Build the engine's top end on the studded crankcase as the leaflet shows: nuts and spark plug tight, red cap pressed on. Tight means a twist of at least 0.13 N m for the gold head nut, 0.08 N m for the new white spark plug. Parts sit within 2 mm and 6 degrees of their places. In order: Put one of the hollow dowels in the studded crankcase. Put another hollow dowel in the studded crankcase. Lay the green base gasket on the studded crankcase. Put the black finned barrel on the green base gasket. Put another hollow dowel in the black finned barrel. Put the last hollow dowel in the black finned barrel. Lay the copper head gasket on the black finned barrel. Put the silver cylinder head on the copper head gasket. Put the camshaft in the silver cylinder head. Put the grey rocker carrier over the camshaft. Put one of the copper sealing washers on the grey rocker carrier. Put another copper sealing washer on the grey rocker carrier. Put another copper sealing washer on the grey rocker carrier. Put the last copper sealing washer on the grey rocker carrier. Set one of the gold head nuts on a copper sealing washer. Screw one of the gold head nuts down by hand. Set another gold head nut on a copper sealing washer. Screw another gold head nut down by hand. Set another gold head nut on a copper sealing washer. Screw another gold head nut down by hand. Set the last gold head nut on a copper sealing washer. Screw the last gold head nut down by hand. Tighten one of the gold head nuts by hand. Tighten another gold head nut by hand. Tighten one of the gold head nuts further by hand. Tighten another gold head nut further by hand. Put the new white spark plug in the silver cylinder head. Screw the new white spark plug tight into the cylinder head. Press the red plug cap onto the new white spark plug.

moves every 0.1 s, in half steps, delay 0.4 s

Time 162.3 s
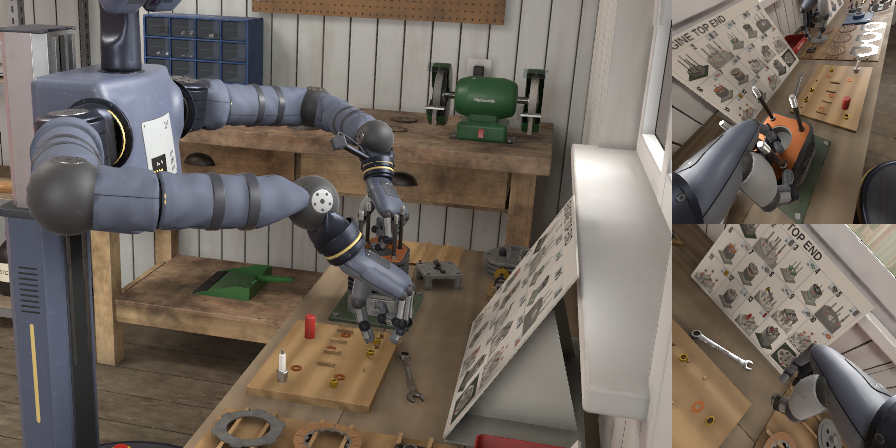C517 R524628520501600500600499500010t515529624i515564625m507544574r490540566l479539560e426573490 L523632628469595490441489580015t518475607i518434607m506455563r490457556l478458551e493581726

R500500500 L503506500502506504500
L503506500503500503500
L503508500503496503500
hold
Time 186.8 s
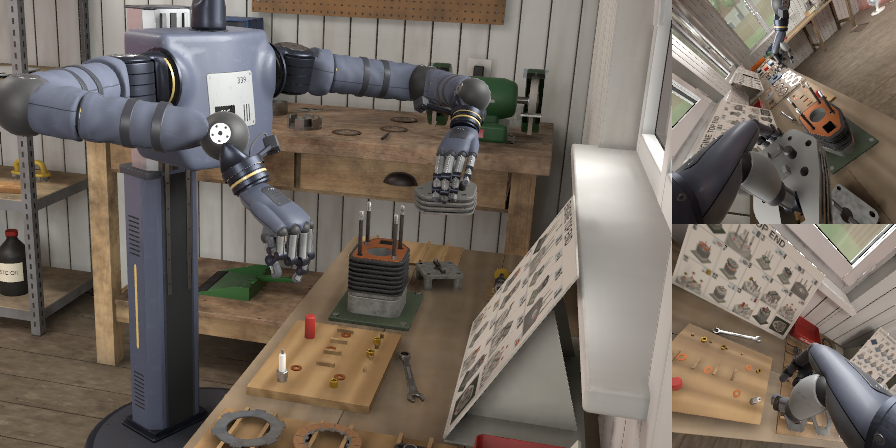C517 R489614542500600500588500452010t515529624i515564625m507544574r490540566l479539560e388558563 L557605642495599484532516593095t516508624i521396625m504399625r488400622l464379589e559568749

L431482448e507486444
L429488447e504488436
L434494451e501492436
L448498462e500496455
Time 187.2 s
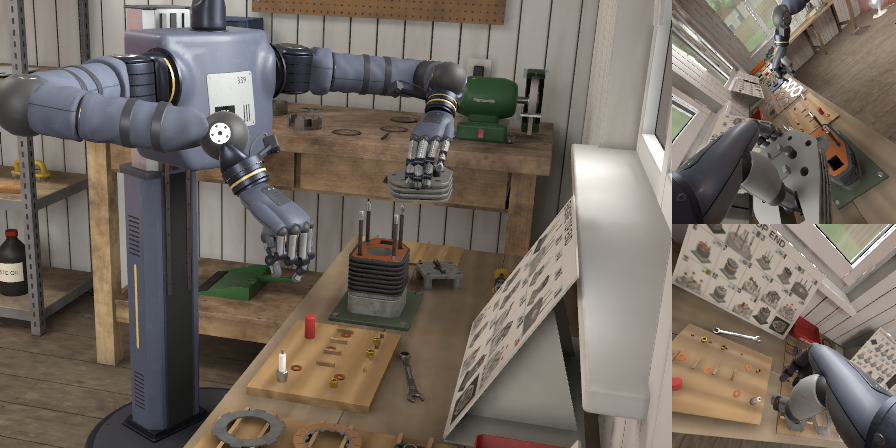C517 R489614542500600500588500452010t515529624i515564625m507544574r490540566l479539560e388558563 L543598631495599485532516593095t516508624i521396625m504399625r488400622l464379589e561564739

L466502478e500498473
L485498489e499496483
L496494499e500498494
L500494503500498500500e500498500
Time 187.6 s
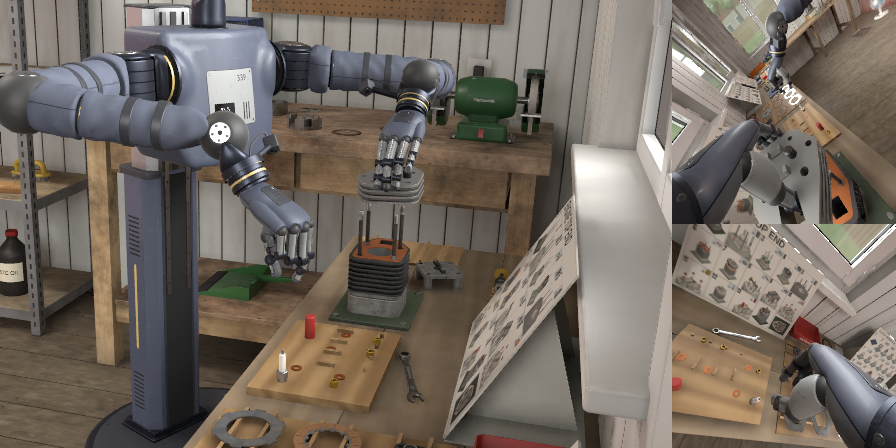C517 R489614542500600500588500452010t515529624i515564625m507544574r490540566l479539560e388558563 L529598620495599485532516593095t516508624i521396625m504399625r488400622l464379589e561563726

Le500496500
hold
L499494501
hold
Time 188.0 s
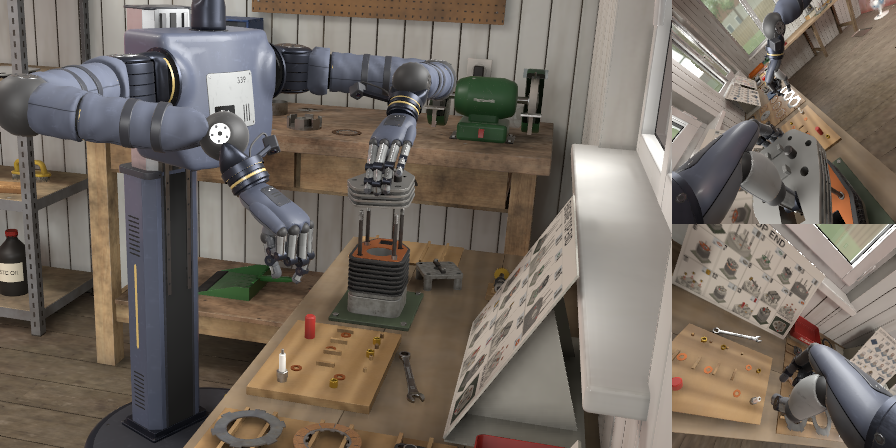C517 R489614542500600500588500452010t515529624i515564625m507544574r490540566l479539560e388558563 L527598619495599484532517593095t516508624i521396625m504399625r488400622l464379589e561563724

hold
hold
L500494503
hold
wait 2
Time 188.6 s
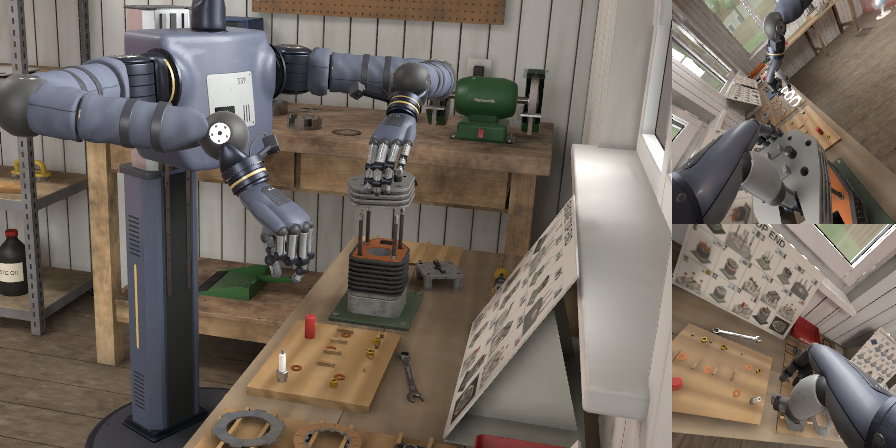C517 R489614542500600500588500452010t515529624i515564625m507544574r490540566l479539560e388559563 L527598619495599484532517593095t516508624i521396625m504399625r488400622l464379589e561563724

L497496503499502504500
L499498504496502507500
L502500504495502509500
L502500504496502507500
L500498503499500504500
hold
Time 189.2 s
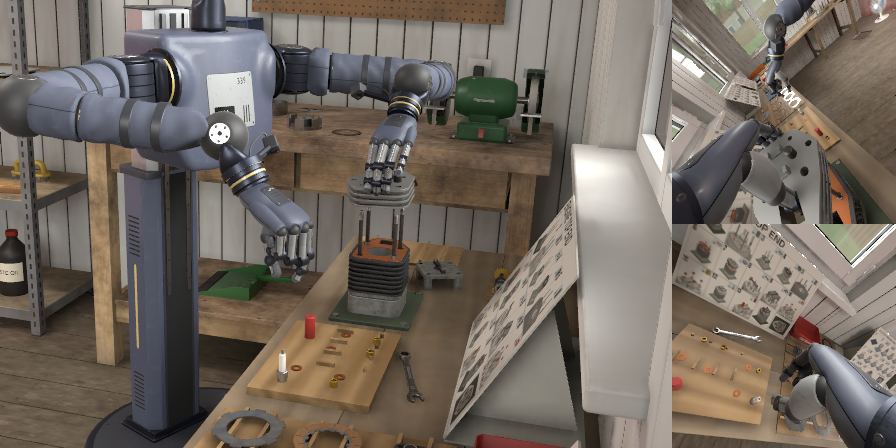C517 R489614542500600500588500452010t515529624i515564625m507544574r490540566l479539560e388559563 L527599619492598483532519593095t516508624i521396625m504399625r488400622l464379589e561564726

L497494500500500500500
hold
hold
hold
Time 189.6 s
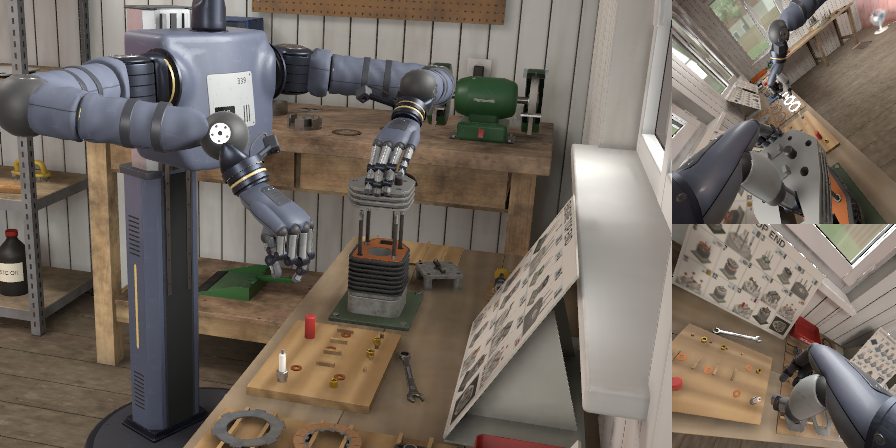C517 R489614542500600500588500452010t515529624i515564625m507544574r490540566l479539560e388559563 L527600619488597481532522592095t516508624i521396625m504399625r488400622l464379589e561566727

L499502501
L499512501
L499518501
L499520501
L499530501
L499540501
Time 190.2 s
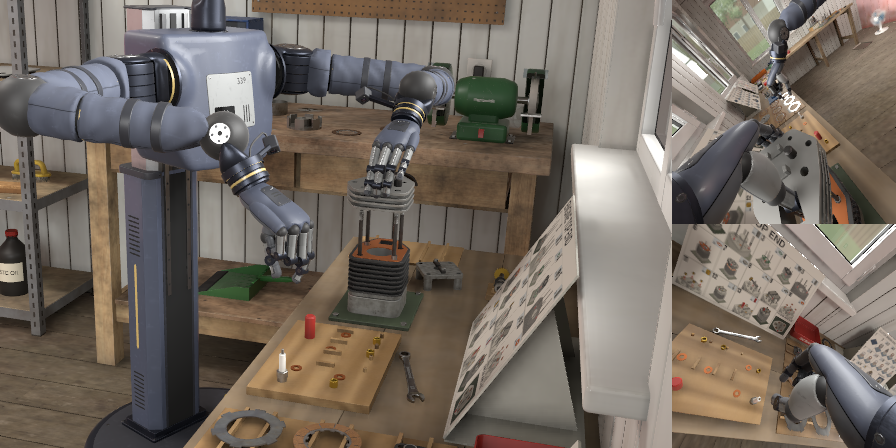C517 R489614542500600500588500452010t515529624i515564625m507544574r490540566l479539560e388559563 L527602619488597481532522592095t516508624i521396625m504399625r488400622l464379589e561567727

L500546503e497518503
L499546501e497516503
L499538501e497516500
L499530501e497516500
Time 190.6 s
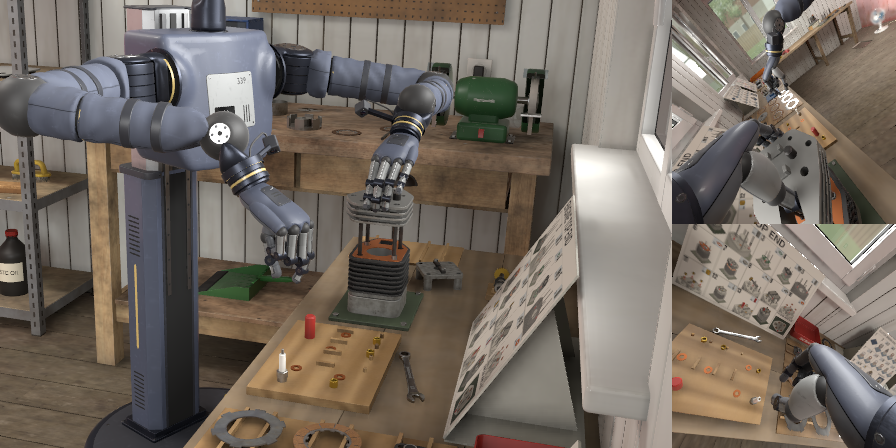C517 R489614542500600500588500452010t515529624i515564625m507544574r490540566l479539560e388559563 L527610619488597481532522592095t516508624i521396625m504399625r488400622l464379589e561571727

L499520501e499510501
L499514501e500502500
L499510501
L499508501
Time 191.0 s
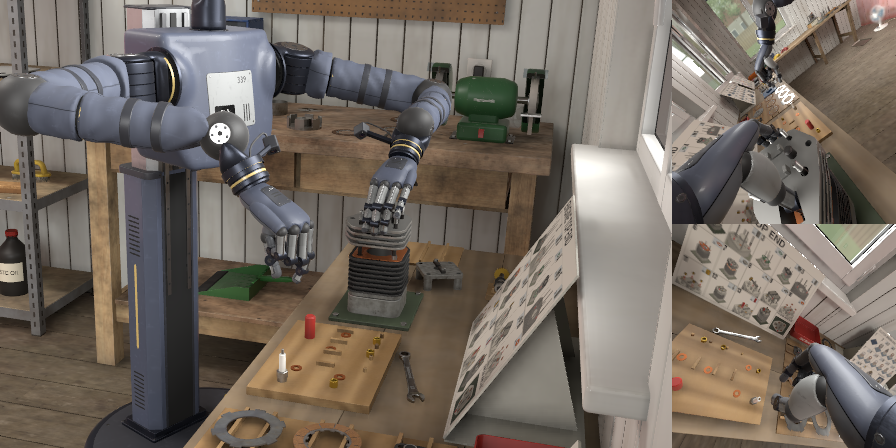C517 R489614542500600500588500452010t515529624i515564625m507544574r490540566l479539560e388558563 L527620619488597481532522592095t516508624i521396625m504399625r488400622l464379589e560575727

L499504501
hold
hold
Lt496492502i500499500m500492500r500493499
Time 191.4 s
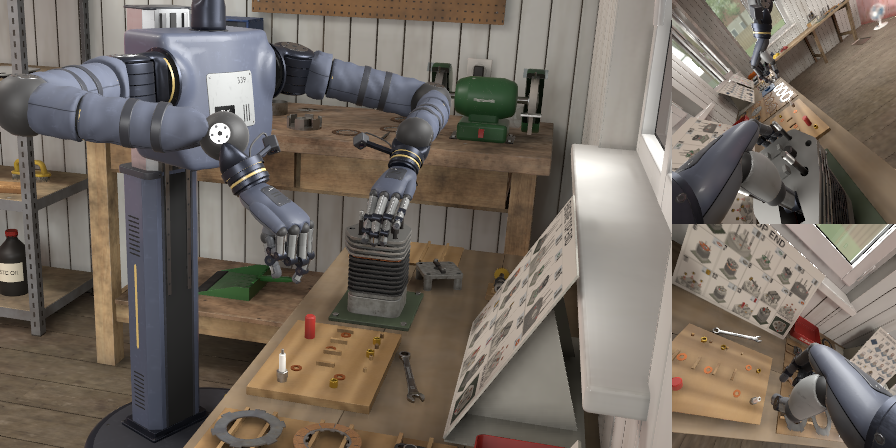C517 R489614542500600500588500452010t515529624i515564625m507544574r490540566l479539560e388558563 L527624619488597481532522592095t515508624i521396625m504399625r488400622l464379589e560577727

Lt493512494i501490496m500485497r499488497
Lt493513494m500484497r499485495
Lt493516490i502491496m500486496r499488496
L499508499t498507497i501495498m500496500r500496499
Lt502497502i500499500m500502502r500501502
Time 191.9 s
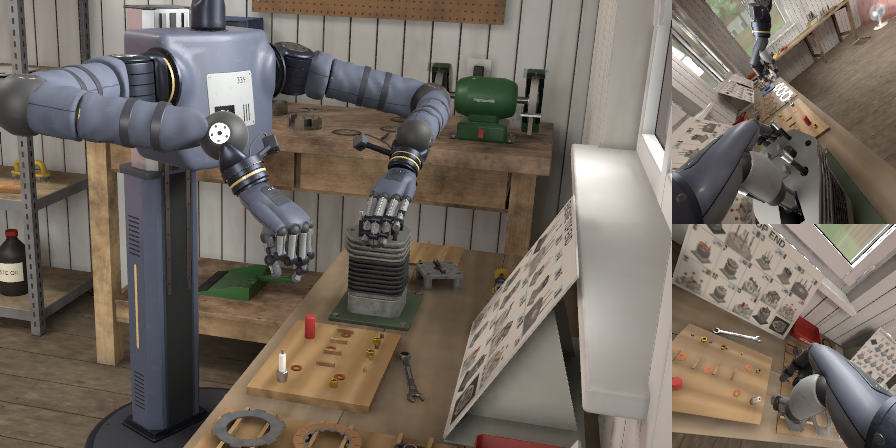C517 R489614542500600500588500452010t515529624i515564625m507544574r490540566l479539560e388558563 L527624619488597481532522592096t514509624i521394624m504396626r487396621l464379589e560577728

L500504503500500500500t504492504i499502501r500504502
Lm500503501
hold
hold
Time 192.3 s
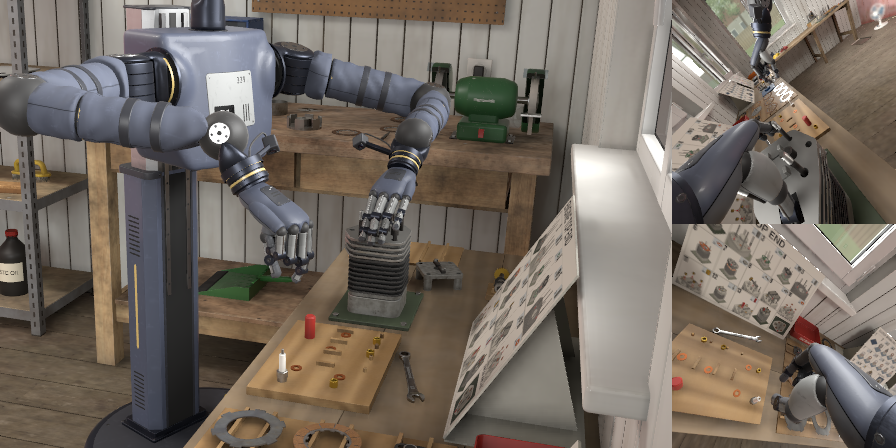C517 R489614542500600500588500452010t515529624i515564625m507544574r490540566l479539560e388558563 L526624619488597481532522592096t507522618i523384620m504381623r487383617l464379589e560577727

Lr500499500
hold
L501496501
L501484501
